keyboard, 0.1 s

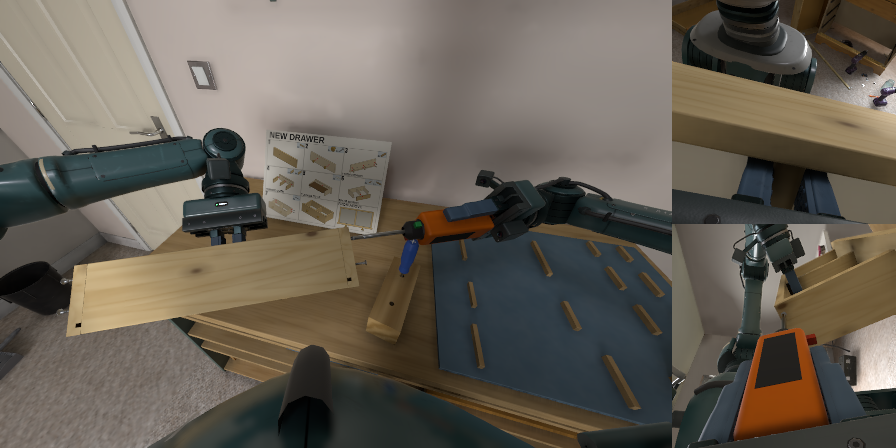R 172 240 269, -97 2 -23, -6 94 35, 42. L -154 284 196, 16 54 -82, -98 2 -18, 14. Base. Head -5 42. Camera 549, 0 67 74, 100 0 0

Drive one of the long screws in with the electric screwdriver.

R> x10 L> x14
